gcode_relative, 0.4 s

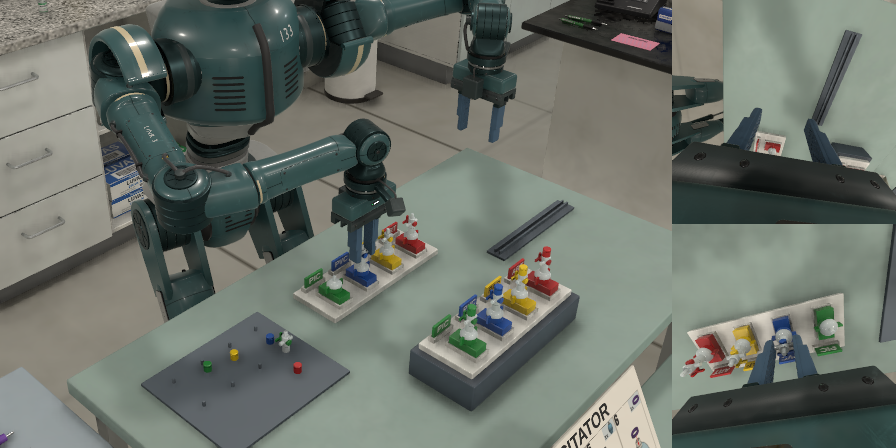R 410 22 77, 0 0 -100, 18 -98 0, 25. L 339 344 187, 0 -1 -100, 98 19 0, 60. Base. Camera 1382 -754 946, -67 50 -55, 59 81 1

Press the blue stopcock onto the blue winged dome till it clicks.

T1 G91 G1 X0.0 Y-0.2 Z2.5 A0.0 B0.0 C0.0 S15.5
